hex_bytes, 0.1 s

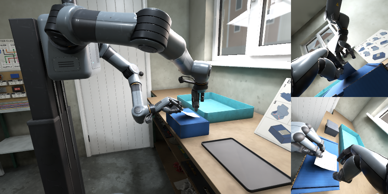R 247 256 783, -1 100 -3, 25 3 97, 36, tips 17 20 124, 26 73 124, 6 73 124, -13 40 66. L 168 276 810, 88 47 10, -46 88 -6, 0, tips 17 -41 122, 24 -51 125, 6 -51 124, -14 -43 56. Base. Camera 1192, -1 23 97, 100 6 0

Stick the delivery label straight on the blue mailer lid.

82388387E8037FE7BA9FE800800800800800800800800800800800800800800800800800800FFF800800800800800800800800800800800800800800800
